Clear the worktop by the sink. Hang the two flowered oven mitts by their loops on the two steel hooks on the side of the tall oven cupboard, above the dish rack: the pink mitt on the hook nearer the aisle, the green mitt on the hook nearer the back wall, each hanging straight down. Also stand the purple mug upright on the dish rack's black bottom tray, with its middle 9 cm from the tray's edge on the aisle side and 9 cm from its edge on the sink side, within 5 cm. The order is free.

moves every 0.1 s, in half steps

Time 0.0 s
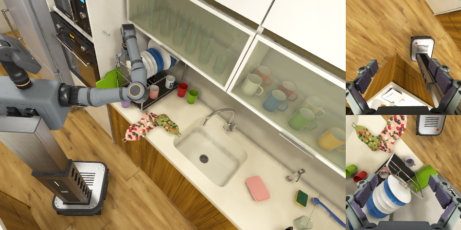C552 R463703487500600500400500499106e482682416 L271737500500600500600500502106e247653427

R500498496 L500498496
R498504498500498500500
R490522505500488498500
R477554516498472496500
R460594527498452496500 L498500498
R437628535498432496500e514590555
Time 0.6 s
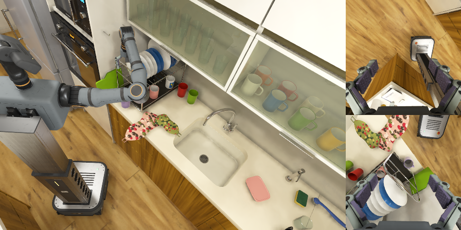C552 R461710489502600499401501487106e483686419 L271737500500600500600500502106e247653427

R412648535502416498500e511620563
R392652531508408499500e500624556
R379642520514406503500e492636553
R374620508519412507500
R384592499519426509500
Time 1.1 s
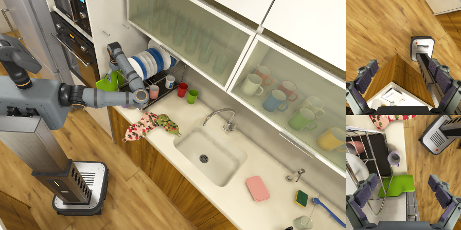C552 R441740496501600505426504433106e484711430 L271737500500600500600500502106e247653427

R407562493517444509500
R439536495513464507500
R470516496
hold
hold
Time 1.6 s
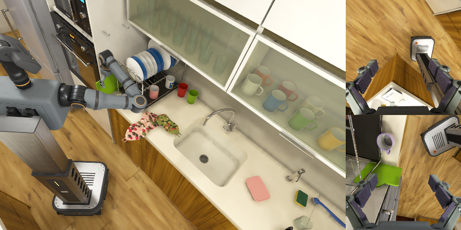C552 R428748496495599512446508416106e481724433 L270737500500600500600500502106e247653427

hold
hold
hold
R504506500502496498500
R508518503504490494500
R519540513507480487500
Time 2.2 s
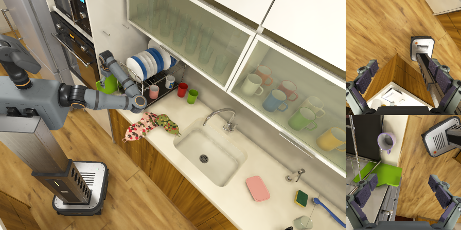C552 R429750496497599513449509415106e480724433 L270737500500600500600500502106e247653427

R526560520509472481500
R536584525512466475500
R542602525516466471500
R550616520519470464500
R555624514523476462500
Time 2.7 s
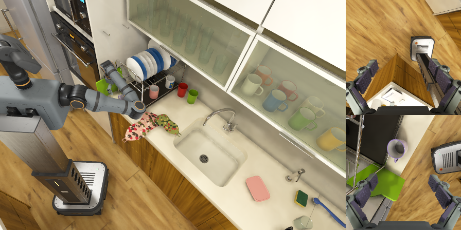C552 R436769502511597522471525407106e479731427 L271737500500600500600500502106e247653427

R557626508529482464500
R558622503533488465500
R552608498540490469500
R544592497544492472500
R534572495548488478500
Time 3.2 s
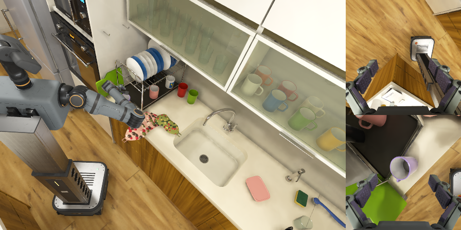C552 R447792503530584546487551415106e479733413 L271737500500600500600500502106e247653427

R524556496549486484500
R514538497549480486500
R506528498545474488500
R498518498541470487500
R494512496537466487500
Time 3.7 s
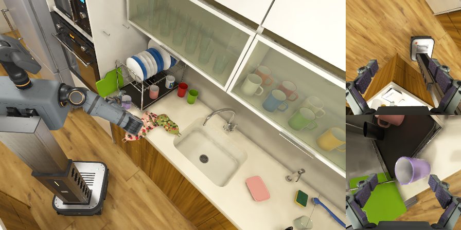C552 R449799503528561574506576435106e477731402 L271737500500600500600500502106e247653427

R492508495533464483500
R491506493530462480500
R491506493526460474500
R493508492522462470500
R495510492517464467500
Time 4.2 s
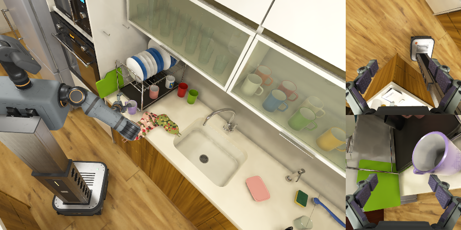C552 R448801502514542589534583455106e474732393 L270737500500600500600500502106e247653427

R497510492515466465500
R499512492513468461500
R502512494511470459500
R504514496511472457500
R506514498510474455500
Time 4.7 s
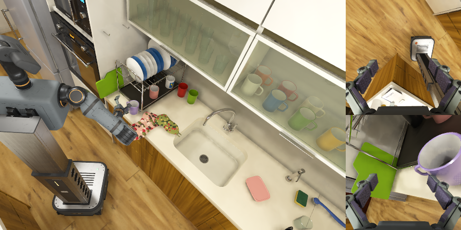C552 R447804501505533594563572472106e470735388 L270737500500600500600500502106e247653427

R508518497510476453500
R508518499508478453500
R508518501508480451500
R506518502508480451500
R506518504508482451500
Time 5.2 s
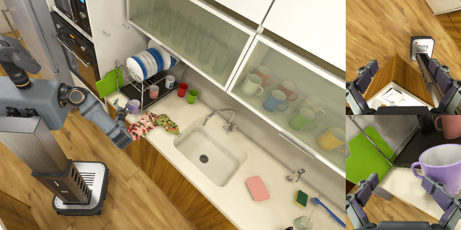C552 R449808501501526596587547487104e465741385 L270737500500600500600500502106e247653427

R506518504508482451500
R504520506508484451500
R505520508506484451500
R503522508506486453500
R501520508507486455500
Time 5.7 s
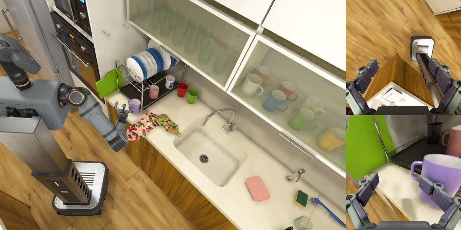C552 R449812502498522597599515498102e459747384 L270737500500600500600500502106e247653427

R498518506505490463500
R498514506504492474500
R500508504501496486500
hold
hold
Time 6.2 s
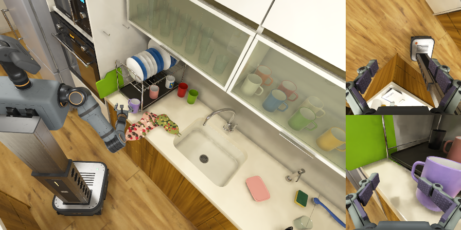C552 R449814503498521598600500502101e455751384 L270737500500600500600500502106e247653427

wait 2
R502498498
R500498494
R495498488
R491498485
R486496481
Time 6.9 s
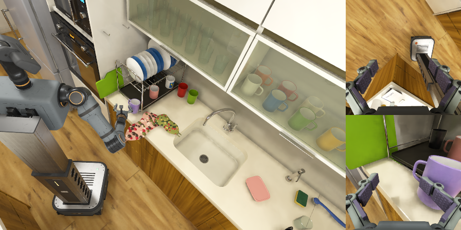C552 R448814502498521598600500503102e455751383 L270737500500600500600500502106e247653427

R484496479
R484496479
R484498479
R484498479
R482496479
